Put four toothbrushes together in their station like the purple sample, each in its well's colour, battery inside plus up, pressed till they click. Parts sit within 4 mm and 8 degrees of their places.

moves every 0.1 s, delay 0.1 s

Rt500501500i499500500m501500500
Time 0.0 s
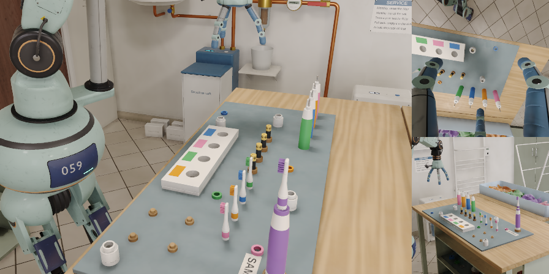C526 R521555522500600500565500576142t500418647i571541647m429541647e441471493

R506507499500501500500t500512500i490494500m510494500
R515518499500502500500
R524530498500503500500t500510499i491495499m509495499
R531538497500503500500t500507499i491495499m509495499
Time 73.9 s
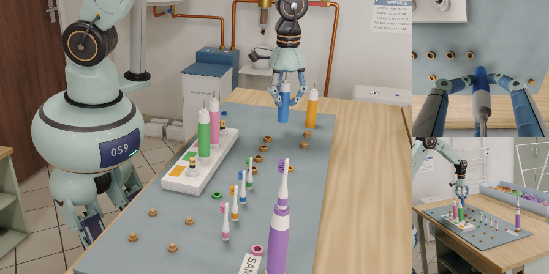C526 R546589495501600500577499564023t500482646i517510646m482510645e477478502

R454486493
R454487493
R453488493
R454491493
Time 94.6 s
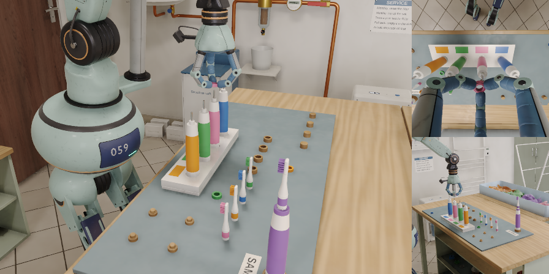C526 R506574473499600500577501564015t500483631i513508632m487508632e441462503

hold
hold
R501501500503500499500
R502502501505500498500
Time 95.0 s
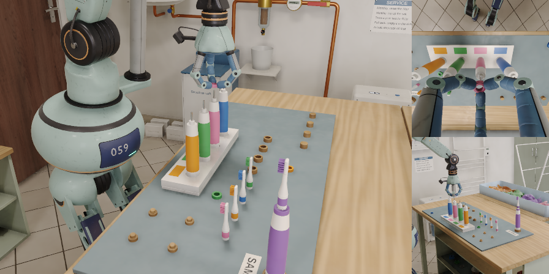C526 R506575473500600502577499564015t500483631i513508632m487508632e441462502

R502506501504500498500
R501509500
R500512500
R499513500
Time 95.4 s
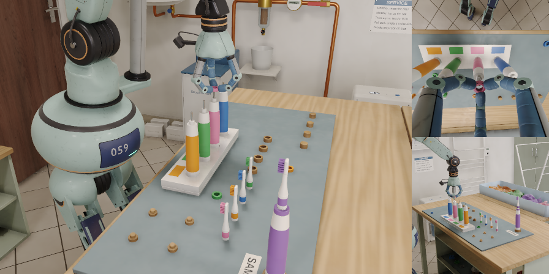C526 R507578474502600505577495564015t500483631i513508632m487508632e443463501

R499510500
R500506500
R500505500
R500505500
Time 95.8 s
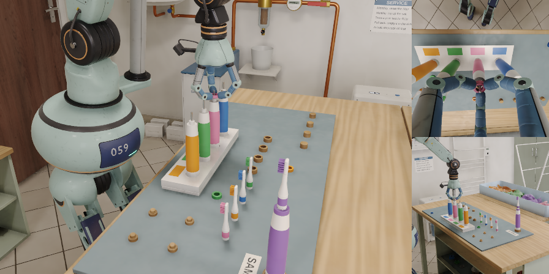C526 R506582474502600505577495564015t500483631i513508632m487508632e445464500

R500505500
R500504500
R500503500
hold
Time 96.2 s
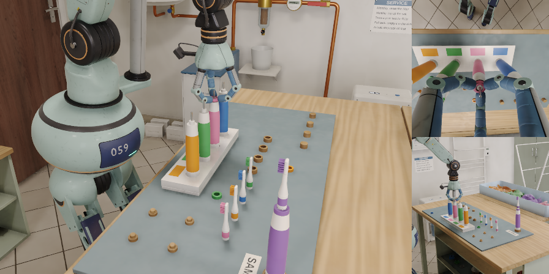C526 R506584474502600505577495564015t500483631i513508632m487508632e446464499

hold
R500499500t500508495i486492488m514492489
Rt500503499i495497497m505497497
R500499500t500499500i501500500m499500500
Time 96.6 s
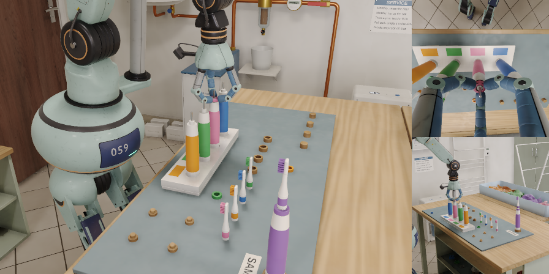C526 R506583474502600505577495564015t500483631i513508632m487508632e446464499

R500496500t500497500i503501500m497502500
R500486500t500495500i504502500m496503500
R500476502t500492500i509505500m491505500
R501472509t500494500i507504500m493503500
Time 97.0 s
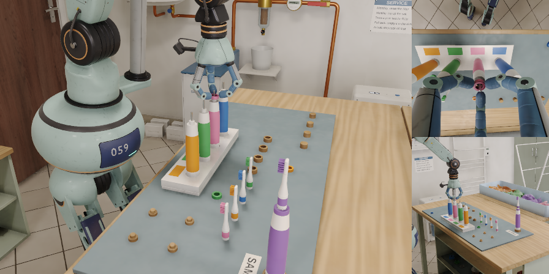C526 R507577474502600505577495564026t500477632i517510632m483511632e443463501

R502475517t500498500
R505487530499500501500
R506499542t500501501
R507509547
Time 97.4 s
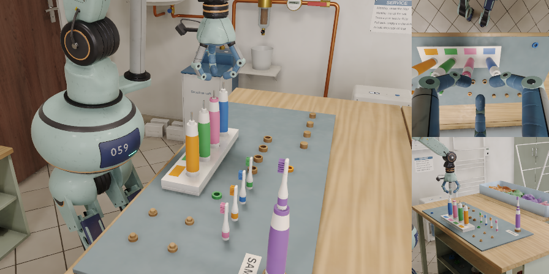C526 R508571487501600503577497564035t500475632i522513632m478513632e437461505

R506515547500500500500
R506518547
R506520547500500500500
R506521547
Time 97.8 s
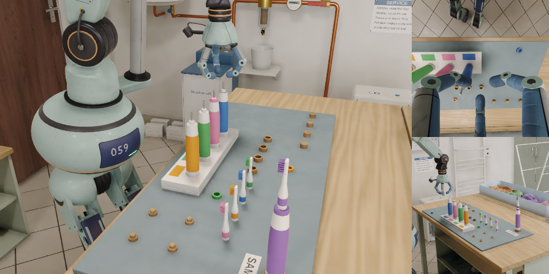C526 R512579510501600502577498564035t500475633i522513632m478513632e442462506

R506522547500499500500
R506524546
R506527544
R505531541500500500500
